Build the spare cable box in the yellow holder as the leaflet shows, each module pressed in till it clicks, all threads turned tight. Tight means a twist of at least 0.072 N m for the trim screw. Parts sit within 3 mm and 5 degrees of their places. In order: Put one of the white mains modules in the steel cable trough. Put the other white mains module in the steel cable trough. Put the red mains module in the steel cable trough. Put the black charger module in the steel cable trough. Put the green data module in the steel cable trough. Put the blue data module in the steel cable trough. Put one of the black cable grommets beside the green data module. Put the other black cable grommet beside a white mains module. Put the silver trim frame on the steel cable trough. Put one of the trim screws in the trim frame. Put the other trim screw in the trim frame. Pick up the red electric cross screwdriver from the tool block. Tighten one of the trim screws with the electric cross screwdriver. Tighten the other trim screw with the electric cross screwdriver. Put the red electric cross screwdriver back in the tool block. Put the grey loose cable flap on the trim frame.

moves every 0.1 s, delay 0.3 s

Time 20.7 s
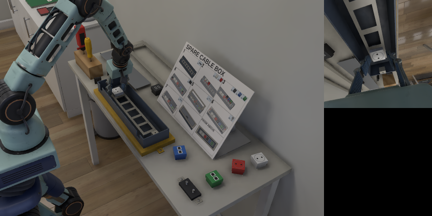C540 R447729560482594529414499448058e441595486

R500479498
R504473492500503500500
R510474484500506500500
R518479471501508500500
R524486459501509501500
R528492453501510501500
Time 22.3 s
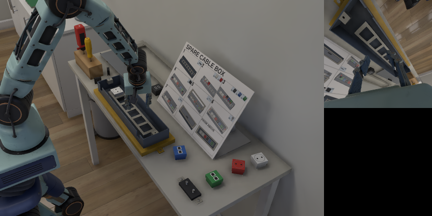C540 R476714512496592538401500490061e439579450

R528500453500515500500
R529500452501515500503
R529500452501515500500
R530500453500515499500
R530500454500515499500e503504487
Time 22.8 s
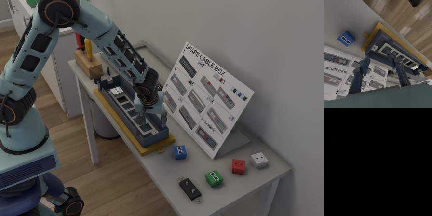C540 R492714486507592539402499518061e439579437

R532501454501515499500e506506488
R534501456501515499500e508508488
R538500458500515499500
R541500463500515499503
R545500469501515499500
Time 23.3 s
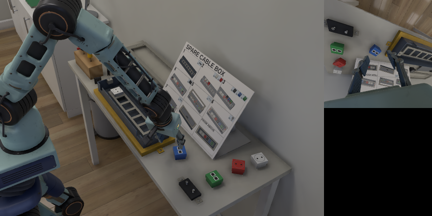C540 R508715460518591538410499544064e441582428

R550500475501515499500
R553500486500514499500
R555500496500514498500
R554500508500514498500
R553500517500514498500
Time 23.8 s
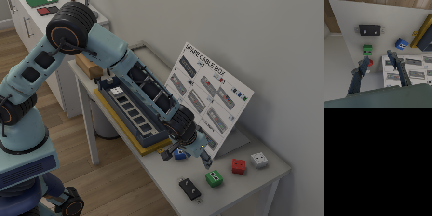C540 R532715441528590533426499567067e450589424

R552500525500513498500
R549500528500513498500
R549502529500512498500
R548506530500512498500
R545512527500511498500
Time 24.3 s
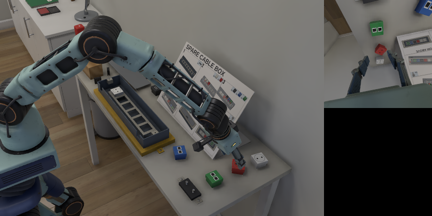C540 R560715446536590526445499583067e463602435

R538517523500509498500
R526520516500507498500
R512519509500505498500
R504511503
hold
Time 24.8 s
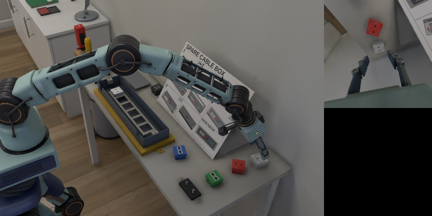C540 R584720460542589518463499593067e474623450

hold
R500500501
hold
hold
hold
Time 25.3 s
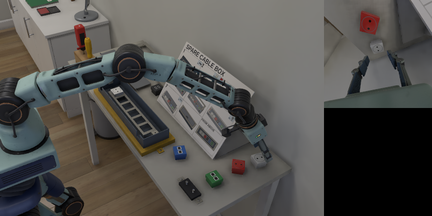C540 R588725462544588516467500594067e476629452

R499510502
R499520503
R499523503
R500518501
R500510500
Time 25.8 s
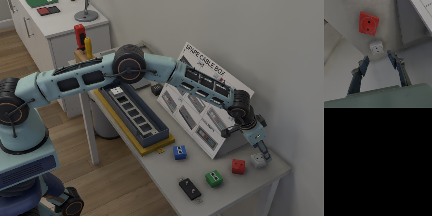C540 R587728463544588516467500594067e476630453

hold
hold
R500500500500500500460
R500500500500500500460
R500500500500500500460
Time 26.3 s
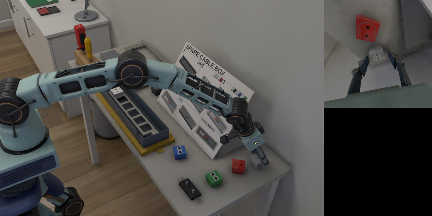C540 R587734463544588516467500594067e477634453

R500499500500500500460
R500500500500500500460
R500500500500500500490
R500500500500500500490
R500500500500500500490
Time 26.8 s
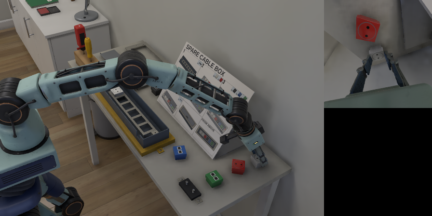C540 R587734463544588516467500594044e477634453

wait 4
R500493500
R500484500
R498472500500497500500
R495465500500493500500
R488457498500490500500e489466494
R479455496500489500500
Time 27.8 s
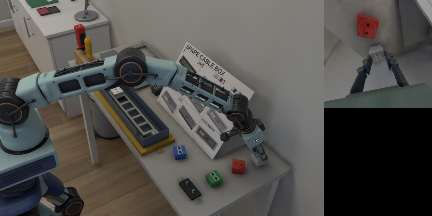C540 R587730463544588516466500594044e477632453

R467463495500488501500
R457475494500487501500
R449487497500485501500
R445495501500485501500
R446500509500484501500
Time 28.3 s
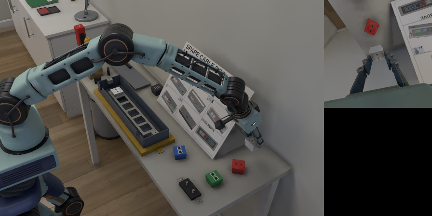C540 R576709462541588524449501586044e469612448

R448502517500484502500
R450502524500484502500
R451501529500483501500
R454500531500483501500
R455501533500482501500
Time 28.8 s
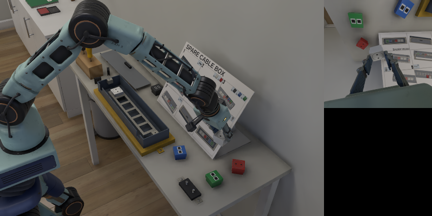C540 R548707466533588534427501568044e455593439

R456501535500482501500
R458501535500483501500
R459500537500483501500
R460500537500483501500e493494510
R460500538501483501500e494495512
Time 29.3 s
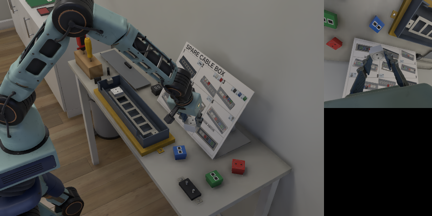C540 R523707483520588542409501541044e447585438

R459500539501483501500e495496511
R460501538500483501500
R460500538500483500500
R459500538500483500500
R460500537500484500500
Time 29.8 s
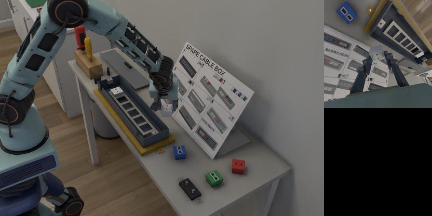C540 R501707504505588547401500511044e443581443

R461500537500485501500
R461500538500485501500
R461501538501485500500
R462503537501486500500
R461508537500487500500
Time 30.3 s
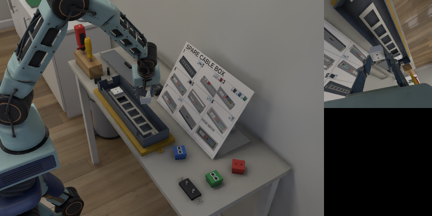C540 R479707524491589546402500480044e441580451

R463514535500487500500
R470524529501489500500
R479530520501491500500
R489527510500494500500
R496521503500496500500
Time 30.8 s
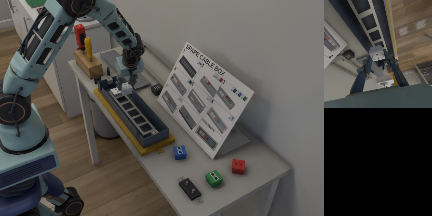C540 R458712544480589542410500456044e442583462

R500512500
hold
hold
hold
hold
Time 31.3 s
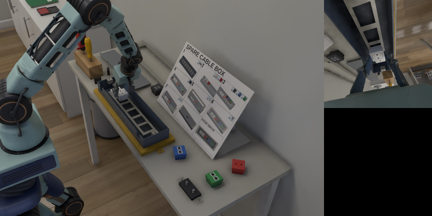C540 R454723548476588540414500449044e449592469

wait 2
R500502500
R501504500501500501500
R501507501
R500510500
R500510500
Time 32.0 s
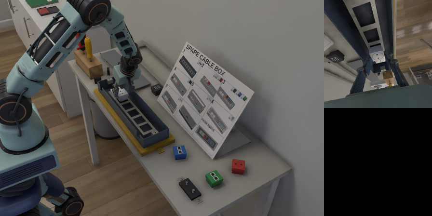C540 R454724548476588540414500449044e450592469

R500509500
R500505500
hold
hold
R500500500
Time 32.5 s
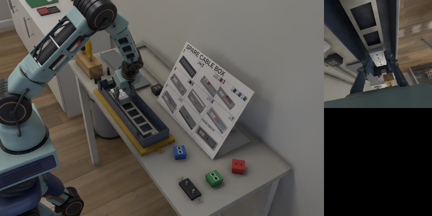C540 R454728548475588541414500449044e453596469

R500501500
R500504500
R500507500
R500509500e501505505
R500512500e503507506
R500513500e504507504
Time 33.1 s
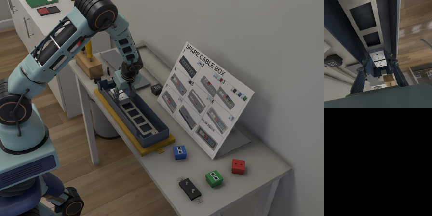C540 R454729548475588541414500449044e454597469

R500511500e503505504
R500504500e499500502
R500497500e495495500
R500495500e495495500
Re496496502
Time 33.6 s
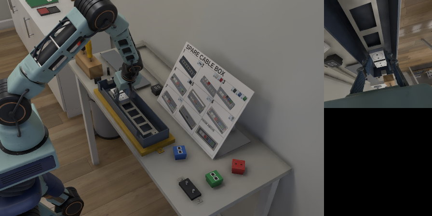C540 R454729548475587542414500449044e454597470

hold
hold
hold
R500497499499500500514
R500499499
hold
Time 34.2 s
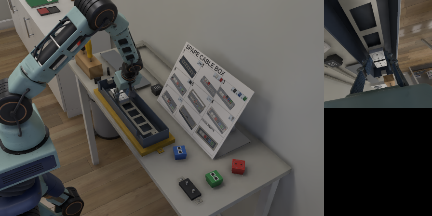C540 R454729548475588541414500449044e453597470

hold
hold
hold
hold
hold
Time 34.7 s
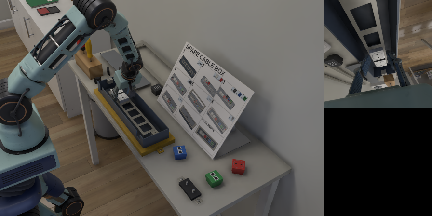C540 R454729548475588541414500449058e453596470

R500490500
R500478500
R500469500
R500467500
R500473500
R500480500500500500500
R500489500
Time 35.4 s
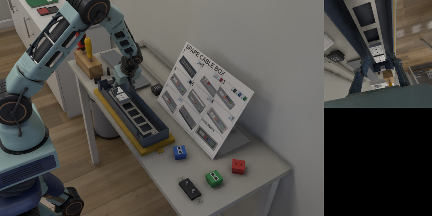C540 R454721548475588541414500449058e448591468

hold
hold
hold
hold
B501503500
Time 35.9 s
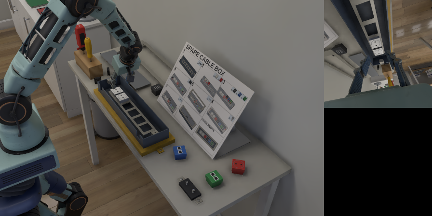C540 R454711548476588541414500449058e442585466

B502507500
B502513500
B503518500
B505523500
B506527500
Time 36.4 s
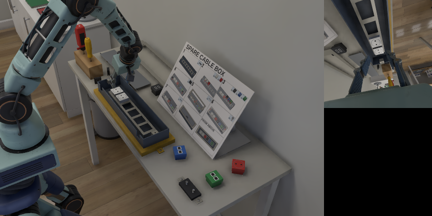C540 R454711550475588541414500449058e442585467

B506531500
B506533500
B507535500
B508536500
B508536500
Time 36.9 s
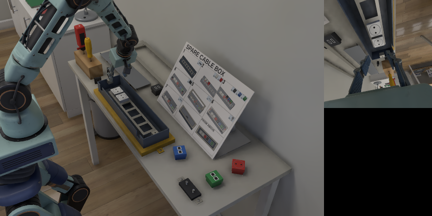C540 R449711563475588541414500449058e438585480

B507536500
B507534500
B506532500
B506530500
B505526500
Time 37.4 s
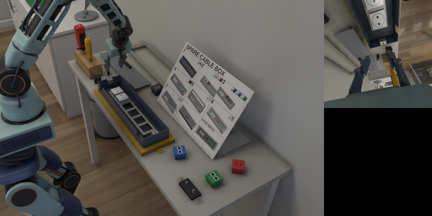C540 R442712583475588541414500449058e432585499

B505522500
B504518500
B503512500
B501507500
hold
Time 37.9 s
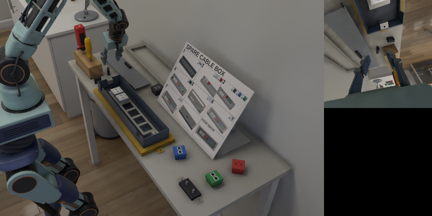C540 R438712597476588541414500449058e427585514

hold
R500500500
hold
hold
hold
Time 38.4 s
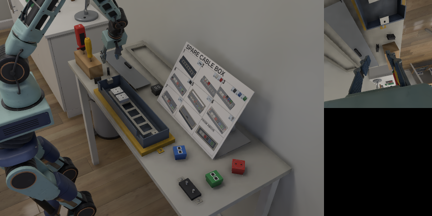C540 R437711599475588541414500449058e425585517

R507500489500503500500
R514501477500506500500
R520501465500510500500
R525502457499513500503
R528502454499514500500
R528502453499514500500
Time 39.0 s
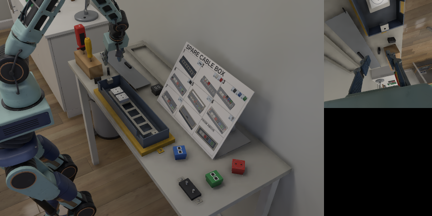C540 R441712592478588542411500454058e426585514

R528502453499516500500
R528502453499517500500
R528502454499517500500
R528502454499517499500
R527502453499517500503e494496485
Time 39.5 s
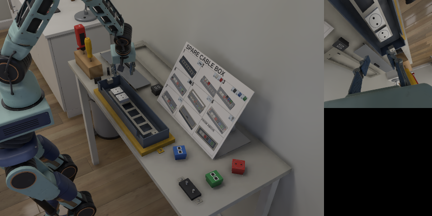C540 R456713567491588546402499481061e425581498

R528502453498518500500e495497487
R528502454498519500500e496499486
R528502454499519500500e497500486
R528502455499519500500
R527502456499518500500
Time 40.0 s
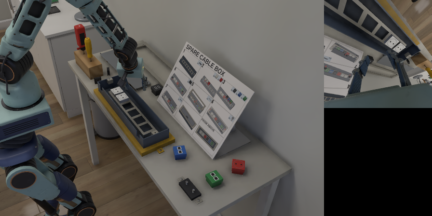C540 R472714542506589545401500515064e422579487

R527502456499518500500
R527502455499519500503
R527502454499520500500
R526502455499519500500
R527502456499519500500
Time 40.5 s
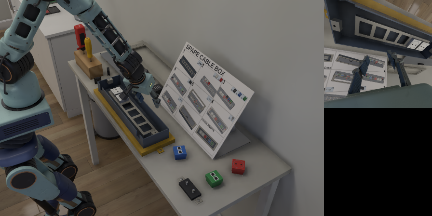C540 R487715517521590539412499548064e422580480

R527502455499519501500
R527501455499519501500
R527501455499519500500
R528502454498519500500
R529503454499519500500
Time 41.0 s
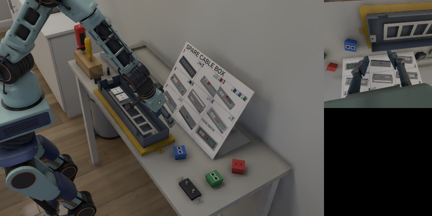C540 R501716492532591528435499576067e424583476

R531502456499519500500
R532502457499519500500
R537503460499518500500e524521510
R539505463499517500500
R544506469499517500500
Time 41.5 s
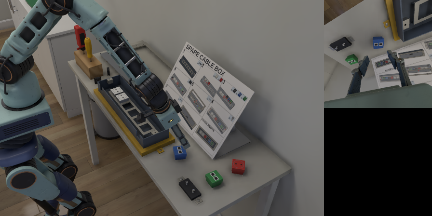C540 R518717467538591515466499594067e431588475

R548507474499517500500
R551508484499516500500
R552508493499516500500
R552508503499515500500
R547509511499512499500
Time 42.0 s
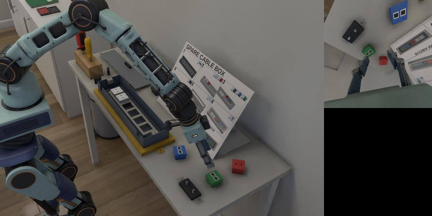C540 R541720450539592502497499600067e446604480

R536507513499509499500
R523504510500506499500
R511502506
hold
R501500501500500499500
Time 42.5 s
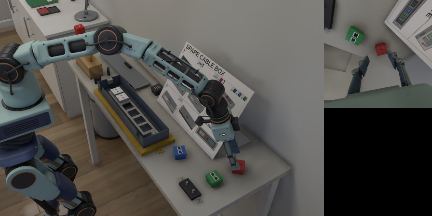C540 R564724453537592493519500598067e459630488

hold
hold
hold
hold
R503508503
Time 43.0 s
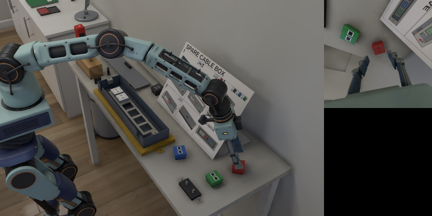C540 R566724455538592492520500598067e460633488

R506515505
R505518504
R502515501
R500514500
R500512500
R500507500
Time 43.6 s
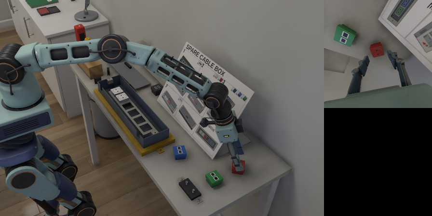C540 R567729456538592492520500598067e461638488

hold
hold
R500500500500500500460
R500500500500499500460
R500500500500500500460
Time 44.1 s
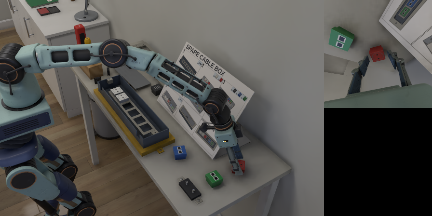C540 R567734456538592492520500598067e462641487

R500500500500500500460
R500500500499500500460
R500500500500500500490
R500500500500500500490
R500500500500500500490
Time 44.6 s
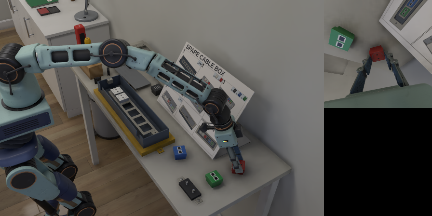C540 R567734456538592492520500598044e462641487

R500500500
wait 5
R500493500
R500484500
R497472501500502500500
R491466502500504500500
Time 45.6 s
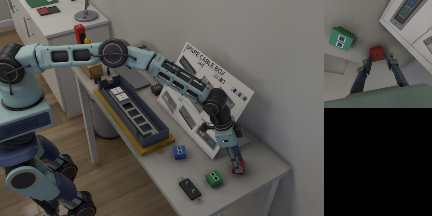C540 R567734456538592492520500598044e462641487

R478464504500505500500
R465467506500507500500e482447527
R454476509500508501500
R447487510500508501500
R444495512500508501500
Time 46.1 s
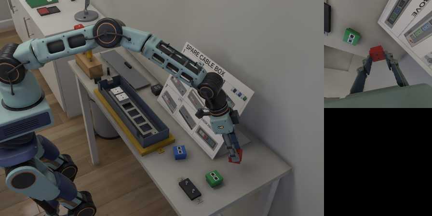C540 R561718457539592490526500597044e458626492

R446499515500509502500
R448501520500510502500
R451502525500510502500
R452501530500510501500
R455501533500510501500
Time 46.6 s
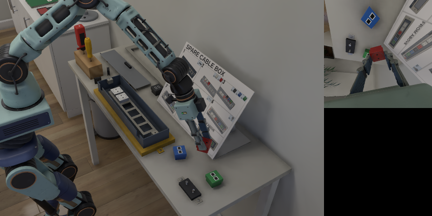C540 R533713463537592484541499591044e443600506

R457501536500510502500
R459501539500510502500e470497546
R461501540499510501500
R462501542499511500500
R464501542500511501500
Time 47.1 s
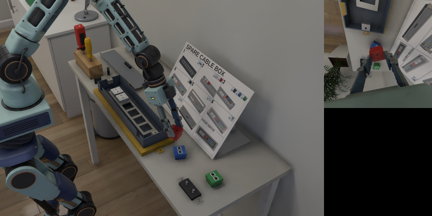C540 R508713481533592478557499582044e428590522

R465501542500510501500
R465501543499509501500
R466501544499509501500
R467501544500509500500
R466501544500509500500e455517530
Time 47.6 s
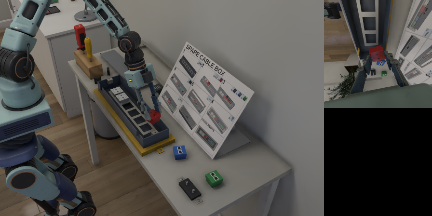C540 R488713503528592472571499570044e408591546

R466503542500508501500e457519527
R467506543500508501500e459519522
R472512537500507500500
R476517530500506500500
R485520519
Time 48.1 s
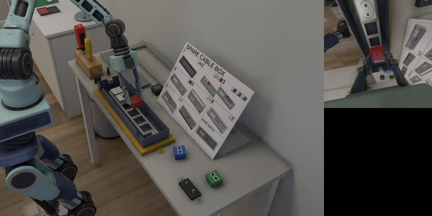C540 R469714527523592468582500558044e384599563

R495519508500501501500
R500512501501501501500
R500504500
hold
hold
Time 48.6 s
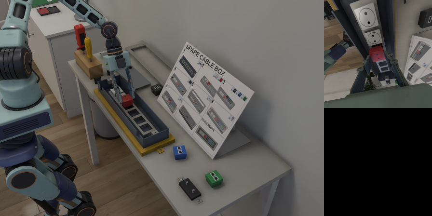C540 R460723538520592466586500551044e374608570

hold
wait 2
R503500500
R505501500499499500500
R504502500
R501503500
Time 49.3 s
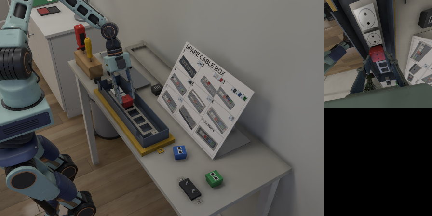C540 R460723539520592467586500551044e375608570

R500505500
R500509500
R500510500
R500510500
R501507500
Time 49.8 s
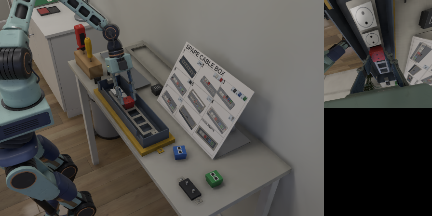C540 R461725538520592466586500552044e376610571

hold
R500500500
hold
R500501500
R500504500
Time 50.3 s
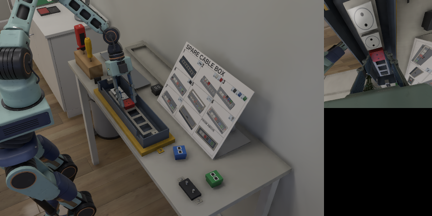C540 R461728539520592466586500552044e378612572

R500507500
R500509500
R500513500
hold
R501511500
